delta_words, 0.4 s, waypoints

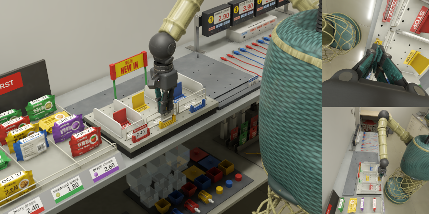R -24 897 1453, 0 100 0, -66 0 75, 1. Camera 975, -2 52 85, 100 4 0

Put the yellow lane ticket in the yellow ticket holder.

R left 1 down 4 tipaway 0 close 1
